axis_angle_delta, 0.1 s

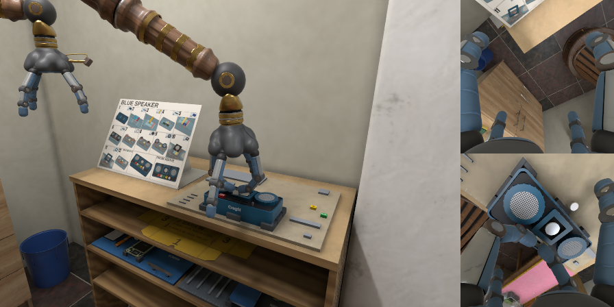R 555 -336 75, -1 -9 -100, -20 -97 9, 10, tips 0 -14 163, 121 0 175, 0 15 162, -122 0 175. L 609 297 262, 0 0 -100, 0 -100 0, 195, tips 0 110 179, 110 0 179, 0 -110 179, -110 0 179. Camera -52 -509 373, 91 29 -29, 30 -95 1

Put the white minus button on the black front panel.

right position: -0.7 1.6 -0.4; rotation: 0.49 0.86 -0.14 0.4; gripper: 0.0; thumb: 0.0 0.2 -0.1; index: 0.0 0.0 0.0; middle: 0.0 -0.4 -0.3; ring: 0.0 0.0 0.0
left position: 0.0 0.0 0.0
